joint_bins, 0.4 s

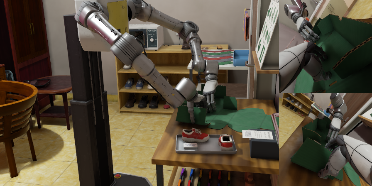R joints 62 47 -108 84 -7 16 66, 565 -99 46, 3 17 -98, 15 97 17, 76, tips 11 2 134, 25 94 136, 7 94 135, -11 94 131. L joints 51 44 -85 95 73 -23 -39, 595 94 19, 26 -6 -96, 3 100 -5, 48, tips 13 -19 133, 25 -84 135, 6 -82 135, -11 -84 131. Torso joints 901. Base. Camera 1005 -1643 673, -41 86 -30, 91 42 -5

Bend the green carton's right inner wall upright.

146 127 120 142 129 117 143 149 129 133 127 128 128 128 128 128 128 128 128 128 128 128 128 128 129 128 127 80 128 128 128 128 128 128 128 128 128 128 128 128 128 128 128 128
